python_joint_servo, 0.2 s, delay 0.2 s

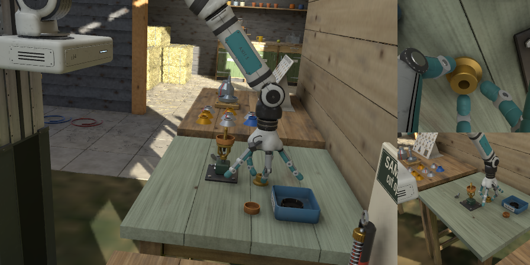R joints -10 73 68 0 39 -95, 685 116 29, 0 0 -100, -26 96 0, 42, tips 0 -28 146, 112 -36 130, 17 23 146, -18 24 147, -109 -35 133. Torso joints 860. Base. Camera 669 -966 483, -16 94 -30, 98 19 6
arm.servo_j([-0.183, 1.276, 1.187, 0.000, 0.675, -1.655])
arm.gripper.move(0.042)
arm.move_thumb(0.000, -0.028, 0.146)
arm.move_index(0.112, -0.036, 0.130)
arm.move_middle(0.017, 0.023, 0.146)
arm.move_ring(-0.018, 0.024, 0.147)
arm.move_little(-0.109, -0.035, 0.133)
torso.move(0.860)
base.move(0.000, 0.000, 0.000)

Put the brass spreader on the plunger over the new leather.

arm.servo_j([-0.183, 1.278, 1.186, 0.000, 0.673, -1.655])
arm.gripper.move(0.027)
arm.move_thumb(0.000, -0.021, 0.146)
arm.move_index(0.114, -0.037, 0.129)
arm.move_middle(0.012, 0.017, 0.146)
arm.move_ring(-0.013, 0.017, 0.147)
arm.move_little(-0.113, -0.036, 0.129)
